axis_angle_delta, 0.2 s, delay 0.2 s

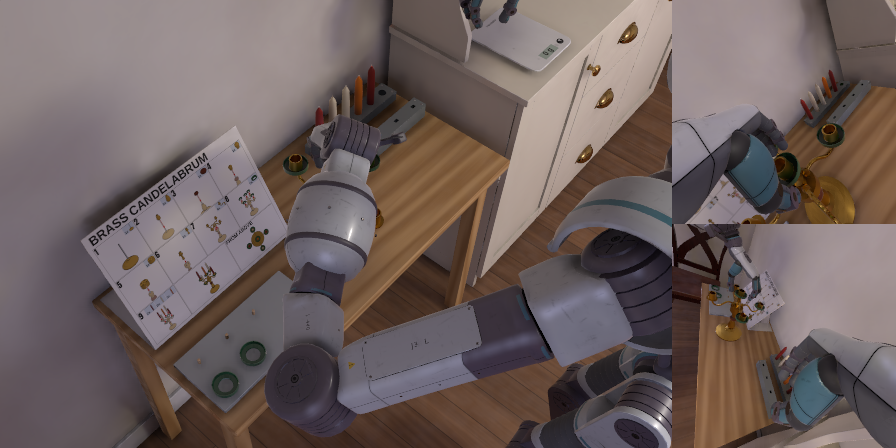R 614 -375 406, -1 0 -100, 64 77 -1, 37, tips 22 29 153, 30 87 155, 5 87 155. L 647 100 272, 2 -3 -100, -92 38 -3, 64, tips 22 -16 153, 30 -100 155, 6 -100 155. Base. Camera -68 888 1485, 41 -45 -79, -75 -67 -1

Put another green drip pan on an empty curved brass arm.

right position: 0.0 0.0 0.0; thumb: 0.0 0.0 0.0; middle: 0.0 0.0 0.0
left position: 0.0 0.1 1.8; gripper: 6.8; thumb: 0.0 0.2 0.1; index: 0.0 -0.2 0.0; middle: 0.0 -0.2 0.0
base: 0.0 0.0 0.0
